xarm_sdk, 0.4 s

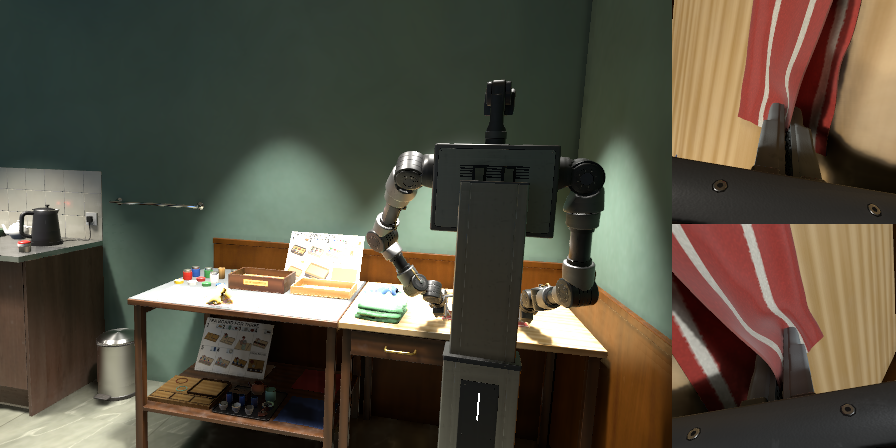R 583 -161 826, 77 16 -61, 62 2 78, 2. L 516 136 828, 76 -26 -60, -62 -2 -78, 2. Base. Camera -1503 40 1423, 95 29 -12, 29 -96 3
right.set_servo_cartesian([582.8, -160.8, 826.3, 128.0, -4.8, 98.3])
right.set_gripper_position(17)
left.set_servo_cartesian([515.7, 135.7, 827.5, -127.3, -10.5, -101.3])
left.set_gripper_position(16)
base.move(0.0, 0.0, 0.0)

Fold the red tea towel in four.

right.set_servo_cartesian([579.9, -162.8, 826.6, 127.4, -4.7, 98.4])
right.set_gripper_position(117)
left.set_servo_cartesian([511.6, 135.3, 827.0, -126.6, -10.3, -101.5])
left.set_gripper_position(110)
